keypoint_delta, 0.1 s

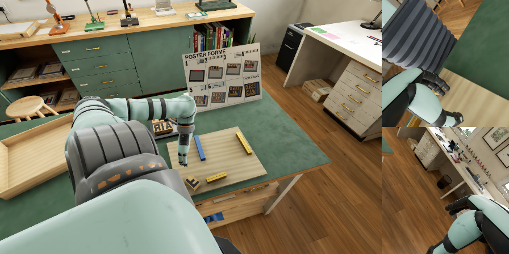R 462 414 -84, 0 100 0, 88 0 48, 81, tips 13 -10 103, 18 89 104, 3 90 105. L -48 607 401, 0 100 8, 2 -8 100, 43, tips 13 -12 104, 18 -67 105, 3 -67 105. Base. Head 61 46. Camera 1475, -2 73 68, 100 3 0

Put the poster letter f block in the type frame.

R500500500500500500500500500 L512500470523503492482499490t500500500i500500500m500500500 B500500500
